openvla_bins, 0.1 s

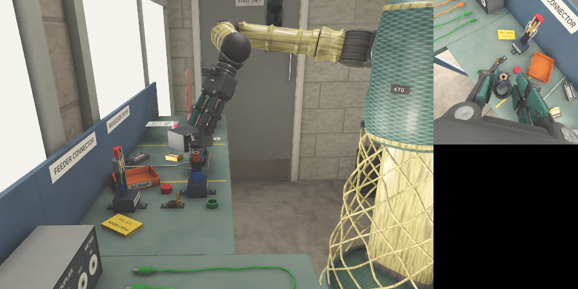R -41 -61 895, -41 91 -2, -59 -25 77, 37. Base. Camera 449, -3 -94 -33

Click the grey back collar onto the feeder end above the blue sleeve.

125 129 125 128 128 128 0 128 128 128
